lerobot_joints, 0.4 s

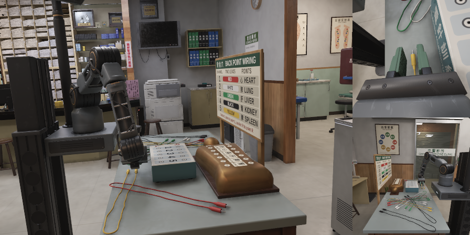R joints 62 58 100 25 80 11, 273 -229 56, 0 87 -50, 100 -1 -1, 24. Torso joints 546. Base. Camera 323 -1284 390, 11 98 -16, 99 -12 -6
{"j1.pos": 61.5, "j2.pos": 57.8, "j3.pos": 99.7, "j4.pos": 25.0, "j5.pos": 80.4, "j6.pos": 11.1, "grip.pos": 25, "t1.pos": 546.1, "forward.pos": 0.0, "left.pos": 0.0, "turn_left.pos": 0.0}

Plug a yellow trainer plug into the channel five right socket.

{"j1.pos": 61.7, "j2.pos": 60.7, "j3.pos": 97.3, "j4.pos": 24.9, "j5.pos": 79.9, "j6.pos": 10.8, "grip.pos": 26, "t1.pos": 546.2, "forward.pos": 0.1, "left.pos": 0.0, "turn_left.pos": 0.0}
